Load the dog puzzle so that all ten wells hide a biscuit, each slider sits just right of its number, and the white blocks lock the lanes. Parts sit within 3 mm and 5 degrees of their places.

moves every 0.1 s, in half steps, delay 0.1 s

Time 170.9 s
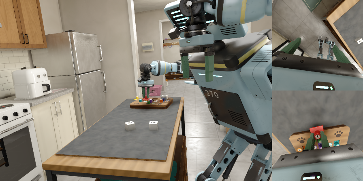C510 R514578618493600502406493534021e590532644 L549520410500600500468500595110e617480376

B480467489
B479466489
B479465489
B479466490
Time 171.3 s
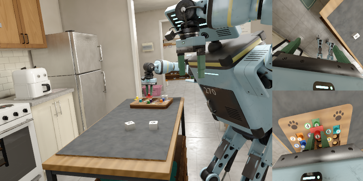C510 R522578641493600502408493538021e598532661 L550520432500600500471500596110e616480392

B481468491
B483472491
B486477492
B489482494
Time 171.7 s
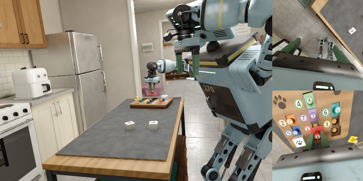C510 R530578659493600502409493540021e606532678 L551520450500600500474500597110e616480408

B492487496
B496493498
hold
hold
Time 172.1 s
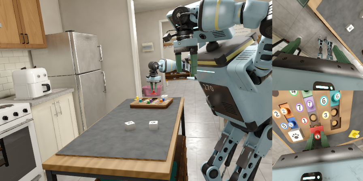C510 R532578666493600502409493541021e610532685 L552520456500600500475500597110e617480415

hold
hold
hold
hold
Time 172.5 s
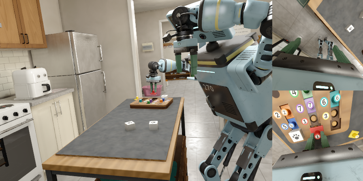C510 R532578665493600503409493541021e609532685 L552520455500600500475500597110e617480415

hold
R500502500
R503518503
R506536506
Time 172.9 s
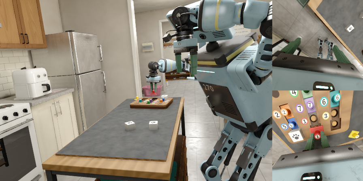C510 R532579665493600503409493541021e609532685 L552520455500600500475500597110e617480415

R504544504
R504542501499500499500
R503530500
R500516500
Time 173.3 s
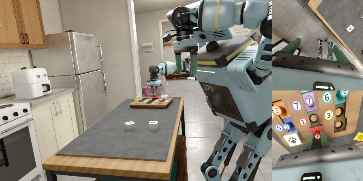C510 R533588666494600502409494542021e611531685 L552520455500600500475500597110e617480415

R500508500
R501506499
R501508499497500497500
R500512500497500494500
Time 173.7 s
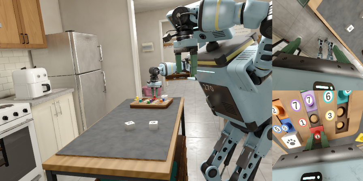C510 R533590666494600502409494541021e611531685 L552520455500600500475500597110e617480415

R499514501497500492500
R499512501497500492500
R500508500497500494500
Re497508500
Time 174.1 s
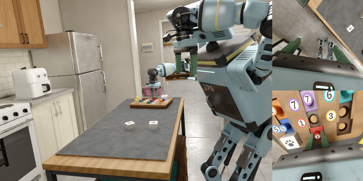C510 R533592666500600499409500542021e608531685 L552520455500600500475500597110e617480415

hold
hold
R496502490
R491502480
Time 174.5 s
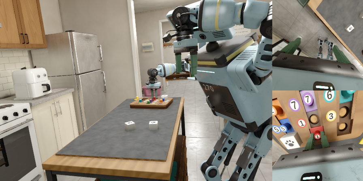C510 R533592666500600499409500542021e608532685 L552520455500600500475500597110e617480415

R486502469
R482502462
R482502462
R487502468
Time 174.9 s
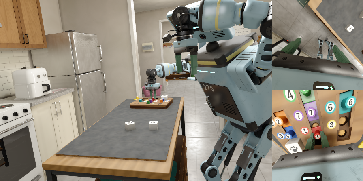C510 R530592660500600499409500542021e603531685 L552520455500600500475500597110e617480415

R491502477
R494502486
hold
R499502499500500500511
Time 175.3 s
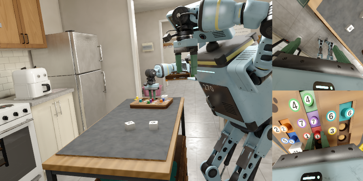C510 R528592655500600499409500542021e599531685 L552520455500600500475500597110e617480415

hold
R499502499
hold
R500496500
R500478500
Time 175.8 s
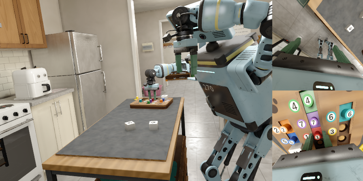C510 R528593655500600499409500542032e599531685 L552520455500600500475500597110e617480415

R500460497
R499456479500506500500
R497462455500514500500
R493474425500522500500
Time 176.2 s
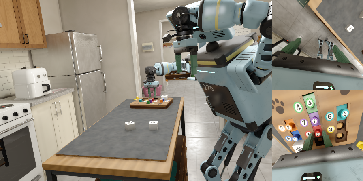C510 R528586653500600499410500543032e598530685 L552520455500600500475500597110e617480415

R493486402500526500530
R493494391500528500500
R493498391499528499500
R493500391499530499500
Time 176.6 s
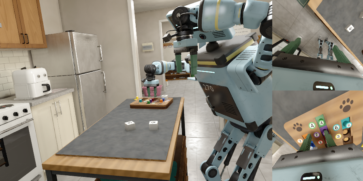C510 R527582634500600500419500559051e586529683 L552520455500600500475500597110e617480415

R493502391500530500500
R491502390500530500500e404490458
R491500393500528500500e404486447
R491498393499528501500e408484439
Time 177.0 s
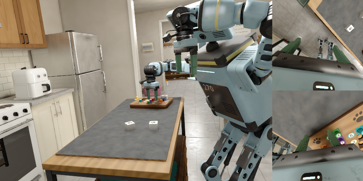C510 R525582613500600500432500573062e566528675 L552520455500600500475500597110e617480415

R493502391497530500500
R493500391500530500500
R493500391500530500500
R493500391500530500500e425490408
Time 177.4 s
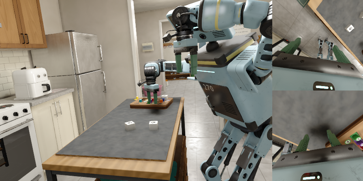C510 R523582590500600500449500586062e546526660 L552520455500600500475500597110e617480415

R491500393499530499500e435490407
R491500393499528501500e442494400
R493500391499528501500e450496403
R493500391500528500500e457496395
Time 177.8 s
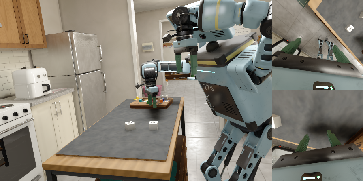C510 R521582564500600500471500596062e531524640 L552520455500600500475500597110e617480415

R491500393500530500500e466498395
R491502393499530501500e474500395
R493502394499528501500e483498398
R494504401500528500500
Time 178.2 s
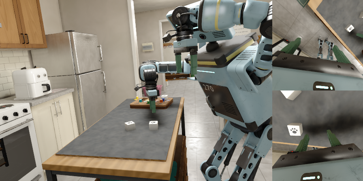C510 R520582540500600500493500600062e524523616 L552520455500600500475500597110e617480415

R494510412500528500500
R494516438499522501500
R496516462499516501500
R499512482
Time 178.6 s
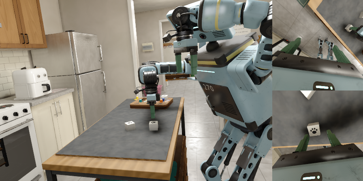C510 R518584522500600501511499599062e522524598 L552520455500600500475500597110e617480415

R500504494500504500500
hold
hold
R497510503499500501500
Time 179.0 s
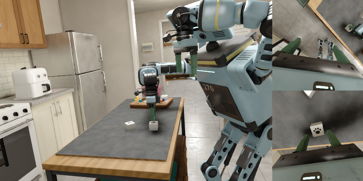C510 R518586519500600501517499599062e523525595 L552520455500600500475500597110e617480415

R496524501499502501500
R497542500
R500550500
R500540500
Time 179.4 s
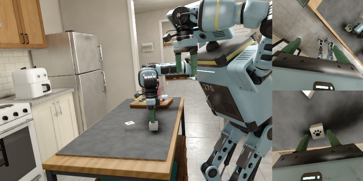C510 R518589519500600500518500598062e522528595 L552520455500600500475500597110e617480415

R500522500
hold
hold
hold
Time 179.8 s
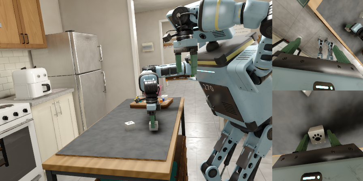C510 R518596519500600500518500598062e522531595 L552520455500600500475500597110e617480415

R500500500500500500476
hold
hold
hold
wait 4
